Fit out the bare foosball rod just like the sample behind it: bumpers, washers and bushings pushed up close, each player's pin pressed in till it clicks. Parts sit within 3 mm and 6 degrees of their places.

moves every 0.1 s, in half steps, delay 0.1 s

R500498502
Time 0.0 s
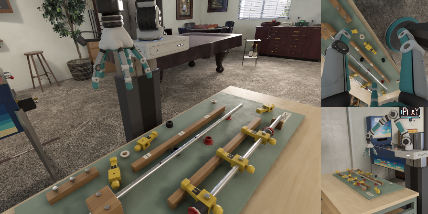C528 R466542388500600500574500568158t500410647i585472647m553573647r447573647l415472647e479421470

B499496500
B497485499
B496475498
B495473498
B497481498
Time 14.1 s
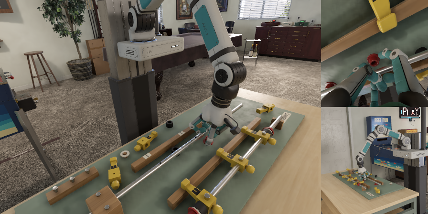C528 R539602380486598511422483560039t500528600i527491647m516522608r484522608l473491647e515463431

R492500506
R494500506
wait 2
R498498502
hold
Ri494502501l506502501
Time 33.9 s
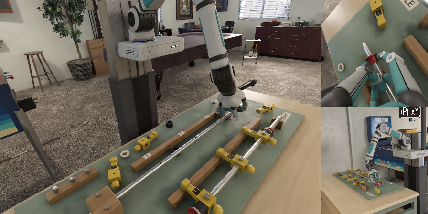C528 R580598424545580541441560446039t500528600i522494649m516522608r484522608l477494650e522459438

Ri504498499l495497499
Ri502498499
Ri501499498l499499498
Rl501500498
hold
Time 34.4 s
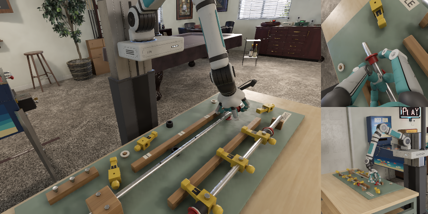C528 R580598424545580541441560446039t500528599i527491647m516522608r484522608l472491648e522459438

Rl501500499
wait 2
R498494500
R498488500
R498478502
R498472504498500502500
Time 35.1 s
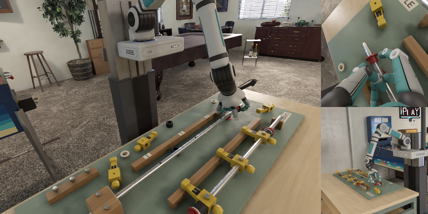C528 R580598424545580541441560446039t500528599i527491647m516522608r484522608l473492647e522458439

R498466510496500508500
R495464514491502512500
R493466520487502517500
R491472526483502521500
R491480530481502527500
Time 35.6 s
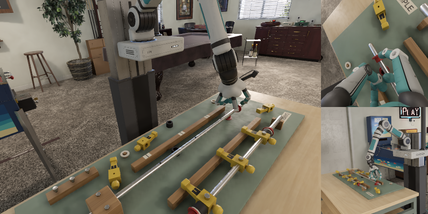C528 R579590427538585535436552443039t500528600i527491647m516522608r484522608l473492647e521449446

R490486534479502529500
R490492534477504531500
R488496534477504531500
R490502534477504531500
R490504534477504531500
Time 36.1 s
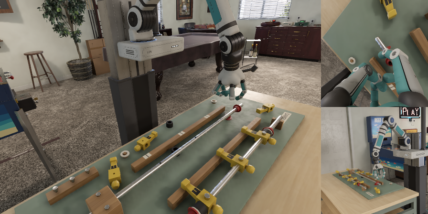C528 R576587435514598516425521438039t500528599i527491647m516522608r484522608l473491647e524440460

R488508536477504531500
R488508536477504531500
R488510534477504531500
R491510532477504531500
R491510532477504529500
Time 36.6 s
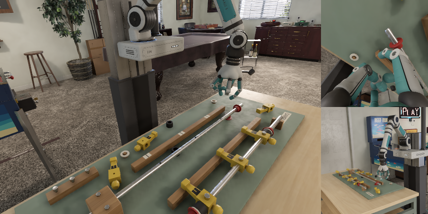C528 R573589443487599495422486439039t500528600i527491647m516522608r484522608l473491647e532441471

R488508534477504529500
R488510534477504531500
R490510534477504531500
R488512534477504531500
R488512534477502529500
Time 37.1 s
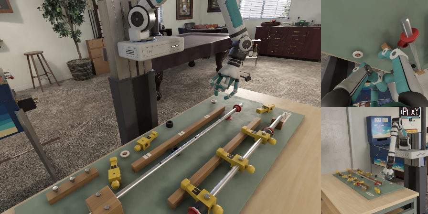C528 R570592452460588475428453449039t500528599i527491647m516522608r484522608l473491647e544450481

R489510532479502529500
R489510532479504527500
R491510528483504523500
R491508522485502519500
R493504514489502514500
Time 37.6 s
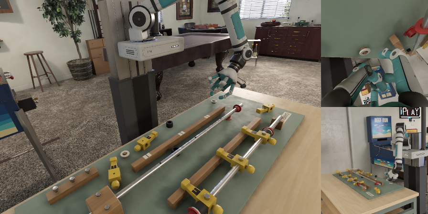C528 R567595459439569461442427463039t500528600i527491647m516522608r484522608l473491647e554463490

R494502510494502510500
hold
hold
hold
hold
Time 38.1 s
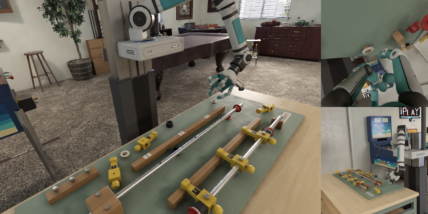C528 R566595461433562458448421467039t500528599i527491647m516522608r484522608l473491647e557468492

hold
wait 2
R498504500
R498512500
R498520498
R498524498
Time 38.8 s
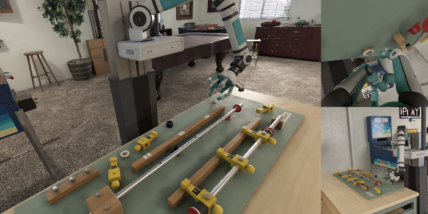C528 R566597461433562458448421467039t500528599i527491647m516522608r484522608l473491647e557470492

R498524500
R496520500
R496514500
R498508500
hold
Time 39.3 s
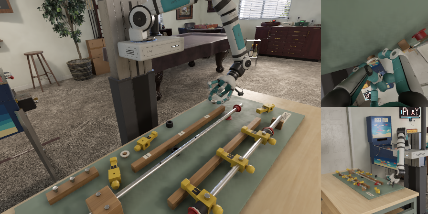C528 R566603461433562458448421467039t500528600i527491647m516522608r484522608l473491647e559475492

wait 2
Ri494502501l506502501
hold
Ri494502501l506502501
Ri494502500l506502500
Ri494502500l506501500
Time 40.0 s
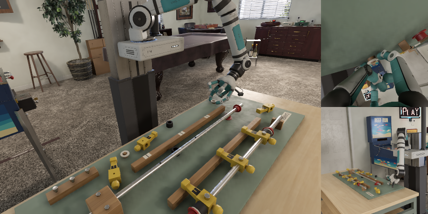C528 R566603461433562458448421467039t500528599i523493648m516522608r484522608l477493648e559475492

Ri494501500l506501500
Ri493500500l507500500
Rl508500499
Ri491500498l509500498
hold
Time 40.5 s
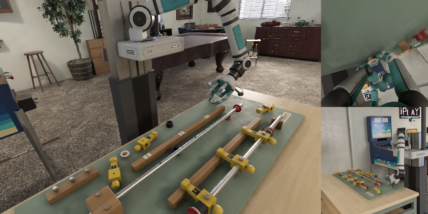C528 R566603461433562458448421467039t500528599i522494651m516522608r484522608l478494651e559475492

hold
R496496500
R496490500
R496482498500498500500
R498474498502498502500
R500470498506494502500
